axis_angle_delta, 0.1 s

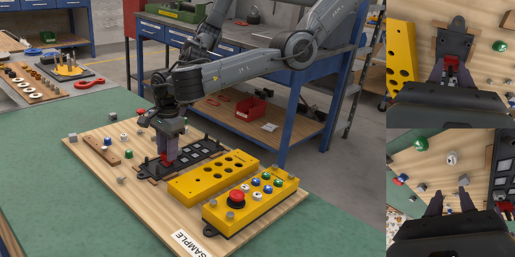R 453 -75 87, 26 -22 -94, 3 98 -22, 40. L 561 72 61, -1 0 -100, 10 -99 0, 35. Base. Camera 986 750 565, -53 -71 -47, -81 58 5

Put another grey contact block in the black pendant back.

right position: -0.4 1.1 -0.8; rotation: 0.21 0.55 0.81 20.3
left position: 0.1 0.0 -0.3; rotation: 0.06 -0.79 0.62 0.3; gripper: 2.5
base: 0.0 0.0 0.0
